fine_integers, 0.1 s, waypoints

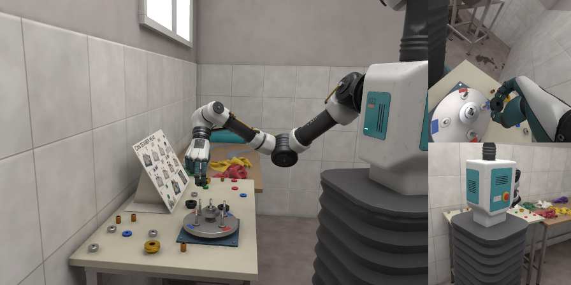R 451 -325 1039, 1 -1 -100, 27 96 0, 29, tips 15 25 125, 24 69 126, 6 68 126, -10 43 56, -22 42 51. Base. Camera 570 703 1379, -15 -97 -20, -99 15 2
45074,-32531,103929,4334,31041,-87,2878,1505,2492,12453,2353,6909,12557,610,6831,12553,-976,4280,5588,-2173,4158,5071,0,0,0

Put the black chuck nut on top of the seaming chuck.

41727,-33379,101179,2200,31341,74,1394,1536,3594,12179,2274,6343,12440,604,6289,12411,-985,4299,5560,-2136,4159,5072,26,31,0
